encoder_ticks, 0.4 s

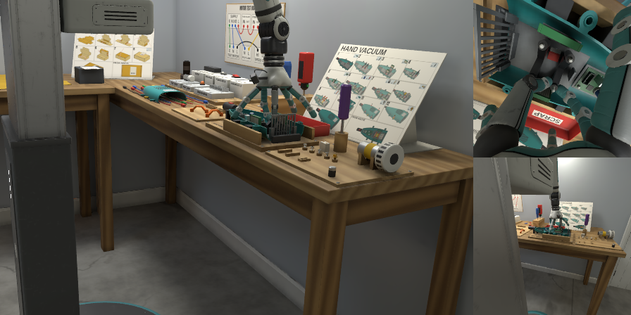R joints 2 51 107 -15 23 -49, 549 -43 906, 0 -10 -99, 49 87 -9, 81, tips 0 -13 147, 112 -37 129, 8 12 147, -69 95 130, -110 -36 130. Torso joints 856. Base. Camera -221 -1229 1179, 46 84 -27, 88 -47 4
2072,2625,3265,1875,2306,1493,81,0,-13,147,112,-37,129,8,12,147,-69,95,130,-110,-36,130,856,0,0,2048

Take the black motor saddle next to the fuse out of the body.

2072,2625,3265,1875,2306,1493,65,0,-7,144,111,-37,130,4,5,145,-69,95,129,-111,-37,129,856,0,0,2048
